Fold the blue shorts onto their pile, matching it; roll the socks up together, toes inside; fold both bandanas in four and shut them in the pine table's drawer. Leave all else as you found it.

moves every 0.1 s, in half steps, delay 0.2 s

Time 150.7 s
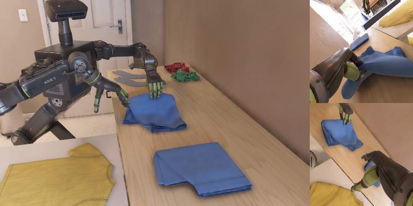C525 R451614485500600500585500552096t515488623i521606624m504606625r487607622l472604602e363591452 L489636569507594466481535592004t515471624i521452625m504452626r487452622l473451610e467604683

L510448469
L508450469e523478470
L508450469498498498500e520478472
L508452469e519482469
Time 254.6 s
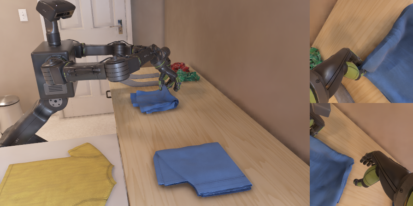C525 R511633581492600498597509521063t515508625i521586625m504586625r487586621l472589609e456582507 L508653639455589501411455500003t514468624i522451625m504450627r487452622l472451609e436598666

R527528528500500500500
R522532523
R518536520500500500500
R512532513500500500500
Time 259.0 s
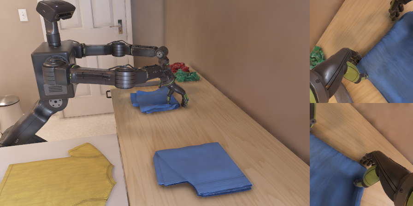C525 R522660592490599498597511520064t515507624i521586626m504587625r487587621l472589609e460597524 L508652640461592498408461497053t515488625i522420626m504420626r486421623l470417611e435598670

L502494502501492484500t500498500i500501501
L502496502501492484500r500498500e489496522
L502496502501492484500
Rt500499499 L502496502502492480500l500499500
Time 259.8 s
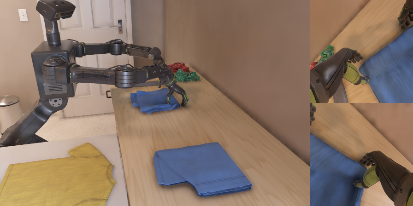C525 R522660592489599498597511520065t515507624i521587625m504587625r487587621l472589609e460596524 L510651641486599498402486484065t515493624i521413626m504413625r488413622l473412609e429598682

Rt500500501m500501501 L498518500501494496500
L498512500
Rt500501501
hold
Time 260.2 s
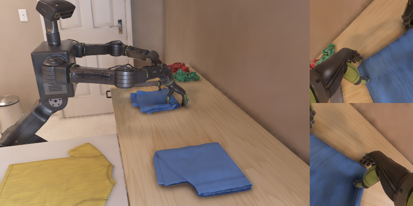C525 R522660592490599498597511520065t515506624i521586626m504587625r487587621l472589609e460596524 L510655640490599498403490480065t515493624i521414626m504413625r488413622l473412609e429600682

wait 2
L498502500
L498506500
L498508500
L498506500
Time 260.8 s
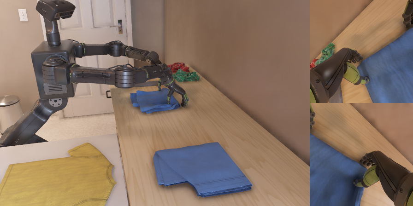C525 R522660592490599498597511520064t515507625i521586626m504587625r487587621l472589609e460596524 L510656641490599498403490480065t515493624i521414626m504413625r488413622l473412609e429601682

Ri500502500 L498506500
R496506499i500502499 L498506500
L498506500
L498506500
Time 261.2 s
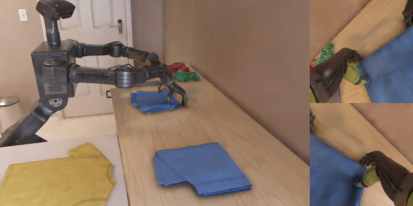C525 R522660592490599498597511520065t515507625i521587626m504587625r487587621l472589609e460596524 L510658641490599498403489480065t515493624i521414626m504413625r488413622l473412609e429602682

Ri500499500m499501500 L496508499
R496508499
Rt499500499
Rm500501501 Li501499499
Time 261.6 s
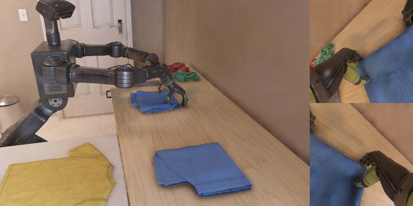C525 R522660592489599498597511520065t515507625i521587625m504587625r487587621l472589609e460596524 L510658640491600497403491480064t515493624i520414626m504413625r488413622l473412609e428602682

L496508499
Ri500499501 Lt500499500i501499500
L496508499
Rt501500501
Lm500500501
Rm501501501 Lt499500501
R494508499500500502500t500505500i500497500m501495500r500495500l500494500 Lt500494500i500506500m500505500r500505500l500502500
R492506498500500500500t500504500i500496500 L492506498502500500500t500495500l500502500
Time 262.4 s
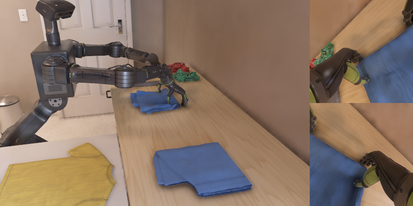C525 R522660592490599498597511520065t515507624i521587626m504587625r487587621l472589609e460596524 L510658640491600498403491480064t515493624i521414625m504414625r488413622l473412609e428602682

R488506498500500498500t500504500m500495500r500495500l500495500 L490506498t500496500m500505500r500505500l500501499
R488504498t500504500m500495500r500495500l500495500 L488506500t500496500i500506500m500505500r500505500l499498499
R488504498500500502500t500504500i500496500m500495500r500495500l500495500 L488506500499498504500t500496500m500505500r500505500l499497498
R490504498499500504500t500504500i500496500m500495500r500495500l500495500 L488506498t500496500i500505500m500505500r500505500
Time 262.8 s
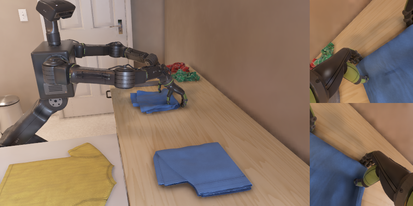C525 R521661592491600498598509520058t515511624i521585626m504582625r487582621l472582609e460596523 L509658640492600498402492480056t515489624i521417625m504419625r488418622l474417611e428602683

R490504498499500506500t500504500i500496500m500495500r500495500l500495500 L490506498499500506500t500496500i500505500m500505500r500505500l499492498
R490504498t500504500i500495500m500495500r500495500l500495500 L490506498t500496500m500505500r500505500
R490506498499498506500t501504500m500495500r500495500l500495500 L488506498501500506500t500496500i500505500m500505500r500505500
R491506496497498505500t501504500i500495500m500495500r500495500l500495500 L488506498500500508500t500496500i500505500m500505500r500505500
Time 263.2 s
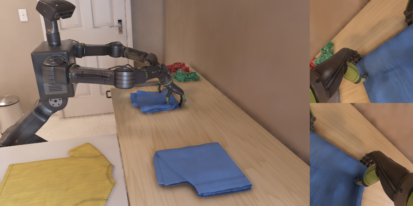C525 R520660591489599498597511520049t514516624i521583626m504576626r487575621l472575609e460596522 L508658640490599497403490479046t515484624i521421625m504425625r488425622l473414610e428602683

R489508496497500505500t501504500i500495500m500494500r500495500l500495500 L488508498498500508500t500496500m500505500r500505500
R488508498498500508500t500504500m500494500r500495500l500495500 L488508498498500508500t500496500i500504500m500505500r500506500
R488508498498500508500t500504500i500495500m500494500r500495500l500495500 L488508498498500508500t500496500i500504500m500505500r500506500
R488508498496500507500t500504500i500495500m500494500r500495500l500495500 L488508498500502508500t500496500m500505500r500506500
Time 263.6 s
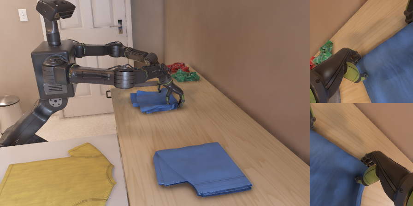C525 R518660591487599498597514520040t515520624i521581626m504570626r487569621l472569609e460596522 L507658640487599497403487479038t515480624i521424625m504431625r488431622l472409609e428602683

R488508498496500507500t500504500m500494500r500495500l500495500 L488508498500502508500t500496500i500501500m500505500r500506500
R488508498498500510500t500505500i500495500m500494499r500495500l500495500 L488508498498500510500t500496500i500499500m500505500r500506500
R488508498498500510500t500505500i500494500m500493499r500495500l500495500 L486508497498500510500t500496500m500505500r500506500
R488506498496500509500t500505500m500493499r500495500l501495500 L486508497500500510500t500495500m500506500r500506500
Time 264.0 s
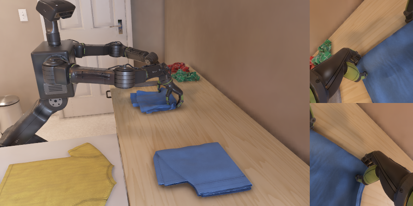C525 R517660591483599497596517520032t515524624i521578626m504564626r487562621l472563609e460596523 L506658640483599496404483479031t515476625i521425625m504436626r488439622l472409609e428602683

R488506498496498509500t500505500i500494500r500495500l501495500 L486508497500500510500t500495500i500499501m500506500r500506500
R488506498498498510500t500505500i500494500m500494500r500495500l500495500 L488508498498500510500t500495499m500507499r500506499
R490506498498500508500t500506500i500494500m500494500r500495500l500495500 L488508498498500510500t500494499m500507499r500506499
R492506498t500506500i500494500m500494500r500495500l500495500 Lm500507499r500506500
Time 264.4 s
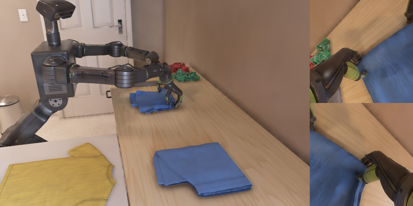C525 R516660591478597496595523520022t515529625i521572626m504558626r487556622l473556609e460596524 L504657639479598495405479479027t516473625i521422625m504440626r488446622l472409609e429601682

Rt500507500i500495500m500492499r500495500l500495500 Li500501500m500507499r500505500
Rt500508499i500495500m500492498r500495500 L490510498t499496500m500507499
Rt500505499i500494500m500497498 Lm500506500
R495506497i500494500 L492508498t499495500i500501500m501506500
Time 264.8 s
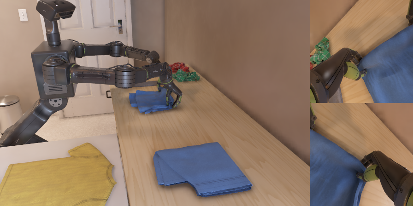C525 R515660591476597495595525520013t515532626i521565626m504554627r487550622l472550609e460596524 L504657639477597495405477479021t516470624i521420626m503447626r488452622l472409609e429601682

Ri500493499 Lt500494499m501503499
R496506497i500493500 Lt500493500m501502499
Ri500493500 Lt500487496i500506499m500506497r500489500
Ri500493499 Lt502475490i500514498m501511495l500501500
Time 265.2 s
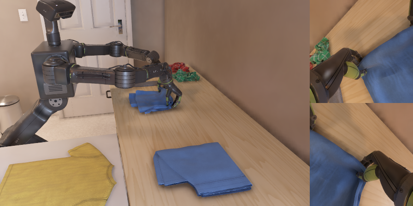C525 R515660590475597495595525520011t515532626i521560626m504554626r487548622l472549609e460596524 L504657639477597495405476480019t516469625i521420626m504450627r488453622l472409609e429601682

Ri500491499 Lt504463481i500520496m501514492r500492500l500502501
Rt500511497i499493498m500497498 Lr500498500
Rt502526492i498487495m501493497 Lt502470484m500516492l501502501
Rt504538484i498481491m501489495
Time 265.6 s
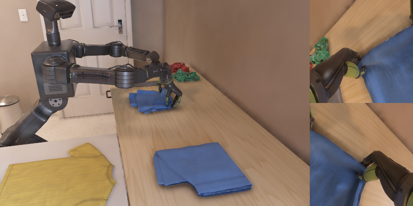C525 R515660590475597495595525520009t515531626i522556627m504554626r487548622l472549609e460596524 L503657639476597495405475480002t519459623i521435623m506448627r488443622l472411609e429601682

Rt505543479i498479489m501488494 Lr500501500l501500500
Rt506543479m501488494 Li499507498
Lt501472485
Lr500501500
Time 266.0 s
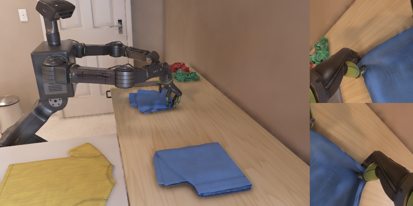C525 R515660591475597495595525520004t514534625i519553626m504552626r487548622l472549609e460596524 L503657639476597495405475480001t519457622i521435623m505447628r488444622l472412610e429601682

hold
hold
R496498499 L498496500
R496486499 L498488500502500500500
R496478499498500498500 L498482500502500498500
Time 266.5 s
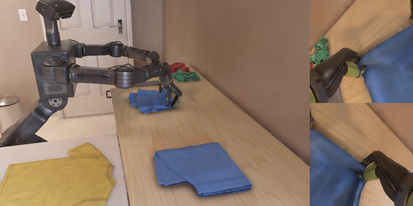C525 R515660590475597495595525520004t515534625i522554626m506553626r487549622l472549609e460596524 L503657639476597495405475480000t520456622i520435623m504447628r488445622l472412609e429601681

R496474499499500496500 L496478499
R494472499 L496474501500500498500i500509498r500501500
R492470498500500498500 L494472501
R492466500501498496500 L494468499501502496500
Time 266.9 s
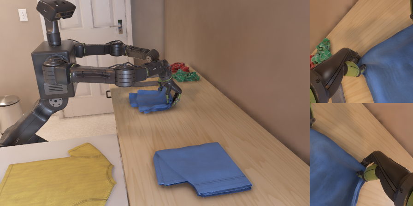C525 R514656590477597494595524520003t516535625i522553626m506553626r487549622l472549609e460594523 L503654639476597496405476480000t521453621i520433624m504448628r488445622l472412609e429600682

R490460500501496494500 L492462498501502494500t498478487
R486456497502496492500 L488458498502502492500i501511497m501514492
R484454499502496492500 L487456495502504492500
R482454498502496492500 L485454495501504494500
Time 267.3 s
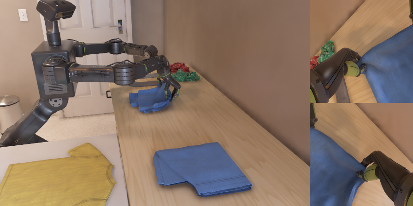C525 R513649590480598495595521522003t516535625i522553626m506553626r487549622l472549609e460591521 L502647639479598497404479481000t523451620i520432624m504450627r488446622l472412609e428597684

R480454498503498495500 L482454496501504494500i500512497
R480454498503498495500e493472482 L483454494499504494500
R480456496501496494500e495474487 L485454495499502494500e494476511
R486468497 L489468496t497481489
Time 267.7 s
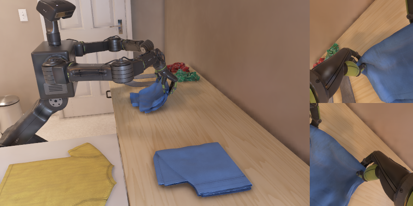C525 R510640590485599496596515524003t516535625i522553626m506553626r487549622l472549609e459587516 L499638638484599498403484484000t523449619i520431624m503454625r488446622l472412609e426594687

L494486499
hold
hold
hold
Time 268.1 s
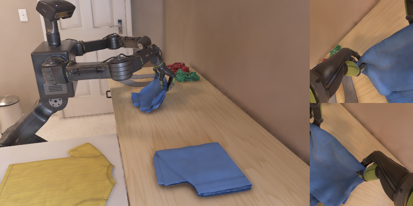C525 R508635589487599496596513526003t516535625i522553626m506553626r487549622l472549609e458583514 L497633637487599498402486485000t523448619i520431624m503454625r488446622l472412609e425590688

hold
hold
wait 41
R486474497501498494500 L486474497501504494500
R475452495504494489500 L477452495502506488500
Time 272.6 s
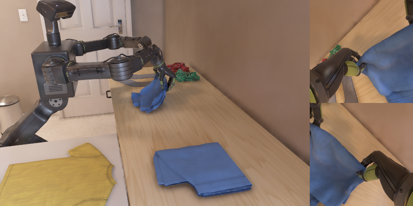C525 R508635590487599496596513526003t516535625i522553626m506553626r487549622l472549609e458583514 L497633638486599498402486485000t523448619i520431624m503454625r488446622l472412609e425590688

R469440493505492485500 L471440494501506484500
R469442492505494487500 L471442494501506486500
R471444492504494489500 L473444494500506488500
R471444492504494491500i497478490 L473444494502506490500
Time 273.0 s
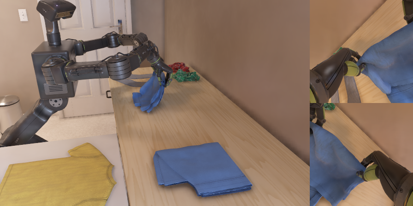C525 R504627589494600498595506529003t516535625i522553626m506553626r487549622l472549609e456580509 L494626637494600500401494488000t523448619i520431624m503454625r488446622l472412609e422588692

R471446492504494491500r501498499e486474479 L473446494502506490500
R471444494504496491500 L473444494500506490500
R469444493502496490500 L471444494500506490500
R469446493502494490500 L471444494500504490500e486474509
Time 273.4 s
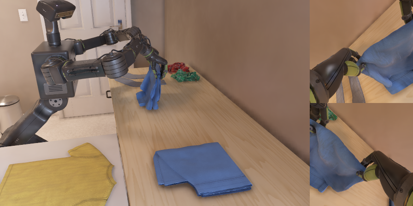C525 R498616587502600501594497533003t516535625i522554626m506553626r487549622l472549609e453576504 L489614636502600501400503492000t524448619i520430625m503454625r488446622l472412609e419584695

R469446492504494491500 L473444494500504492500e486472507
R471444492504496493500 L473444492500504492500
R471444492504496493500 L471444492500506492500
R469444493504496493500 L471444494500504492500
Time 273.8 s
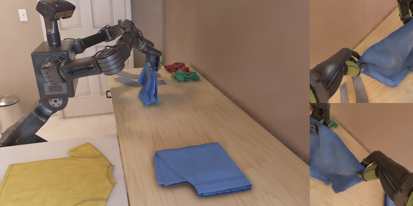C525 R493604586510599504592490537003t516535625i522553626m506553626r487549622l472549609e450571500 L483603635510599501401510496000t524448619i520430625m503454625r488446622l472412609e416578697

R467446493503496495500 L471446494500504492500
R469444492502496492500e484474488 L471444492500504492500
R469446492502496492500e482474488 L471444492500504492500i500514496
R471450494503496495500 L473448492499504494500m502509495
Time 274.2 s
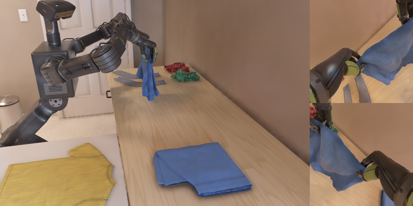C525 R487593585515599507591484539003t516535625i522553626m506553626r487549622l472549609e447567497 L477591633516599500401516499000t524448619i520430625m503454625r488446622l472412609e414574698

R480468496 L484468497
R494486499500500498500 L494486499
L500498500500500500500
R500500500
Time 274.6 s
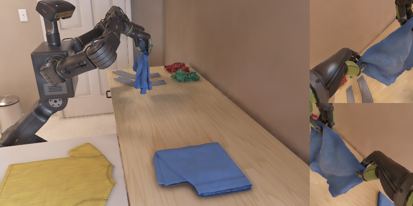C525 R481583583519598509589479541003t516535625i522553626m506553626r487549622l472549609e444563495 L472582632521598500402521502000t525447619i520431624m505454625r488446622l472412609e412570698

hold
hold
hold
R496498497
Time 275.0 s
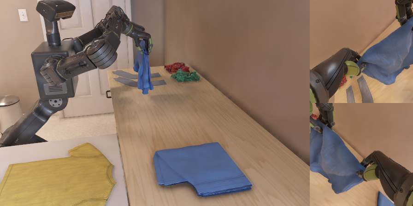C525 R482583584519598509589479541003t516535625i522553626m506553626r487549622l472549609e444563495 L473582632521598500402521502000t525447619i520431624m505454625r488446622l472412609e412570698

hold
hold
hold
hold
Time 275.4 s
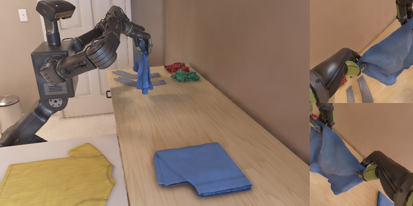C525 R482583583519598509589479541003t516535625i522553626m506553626r487549622l472549609e444563494 L473582632521598500402521502000t525447619i520431624m505454625r488446622l472412609e412570698

hold
hold
hold
hold
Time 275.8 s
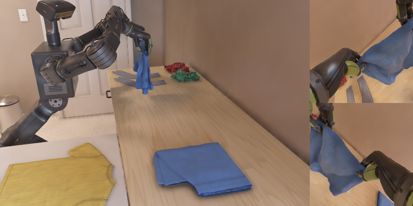C525 R482584583519598509589479541003t516535625i522553626m506553626r487549622l472549609e444563494 L473582632521598500402521502000t525447619i520431624m505454625r488446622l472412609e412570698

hold
hold
hold
hold
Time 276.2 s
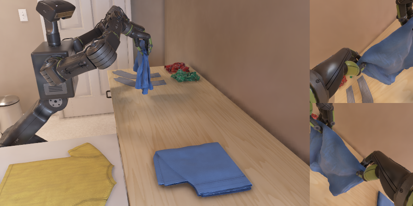C525 R482584583519598509589479541003t516535625i522553626m506553626r487549622l472549609e444563494 L473582632521598500402521502000t525447619i520431624m505454625r488446622l472412609e412570698

hold
hold
hold
hold
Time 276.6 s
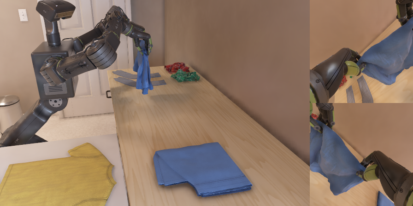C525 R482584583519598509589479541003t516535625i522553626m506553626r487549622l472549609e444563494 L473582632521598500402521502000t525447619i520431624m505454625r488446622l472412609e412570698

hold
hold
hold
hold
